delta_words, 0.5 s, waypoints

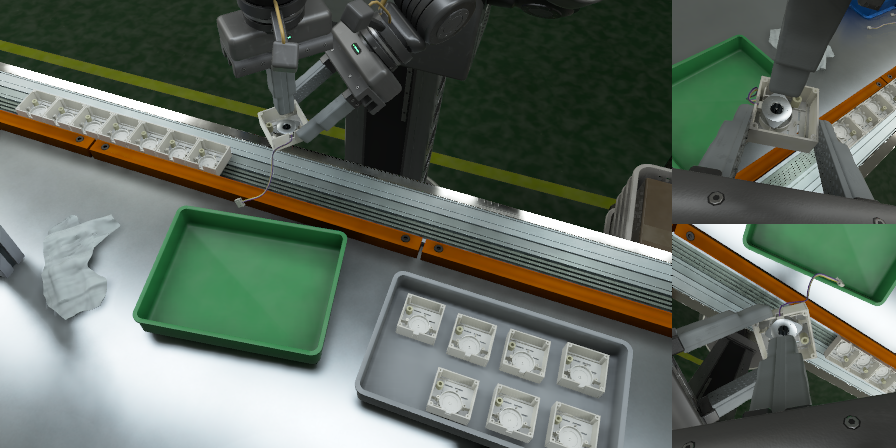R -62 510 531, 1 100 -1, -91 1 -41, 0. L -46 549 546, -76 55 -34, -41 0 91, 49. Camera 743, 0 82 57, 100 0 0

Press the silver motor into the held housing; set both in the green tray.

R right 0 open 1 L down 1 tipnear 1 tipleft 2 close 7
